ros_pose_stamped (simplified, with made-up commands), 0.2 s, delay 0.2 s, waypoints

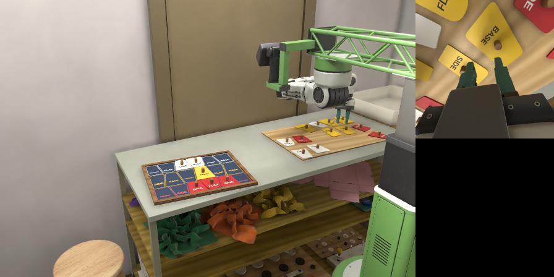R 603 -371 70, 0 1 -100, -64 -77 0, 33. Base. Camera -736 1030 762, 84 -38 -39, -42 -91 -3
pose: {position: {x: 0.6028, y: -0.3706, z: 0.0699}, orientation: {x: -0.941, y: 0.339, z: 0.000, w: 0.003}}
gripper: {position: 0.0333}
base: {forward: 0.0000, left: 0.0000, turn_left: 0.000}

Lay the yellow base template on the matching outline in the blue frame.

pose: {position: {x: 0.6019, y: -0.4055, z: 0.0579}, orientation: {x: -0.936, y: 0.353, z: 0.001, w: -0.001}}
base: {forward: 0.0002, left: -0.0001, turn_left: 0.000}
